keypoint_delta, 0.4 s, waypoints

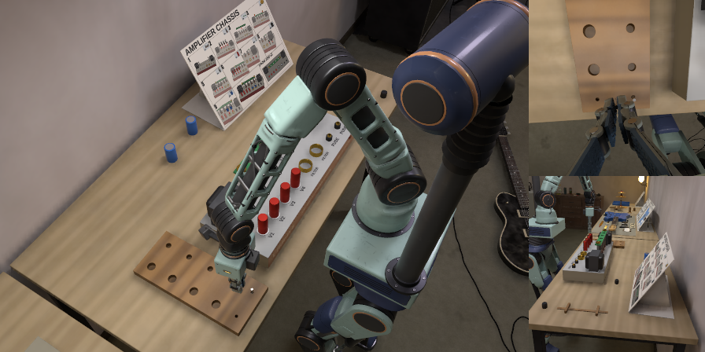R -67 1107 533, 0 100 0, 34 0 94, 5. Base. Camera 2040, 0 79 62, 100 0 0

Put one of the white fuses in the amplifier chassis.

R529432623503501505501501496 B500500500
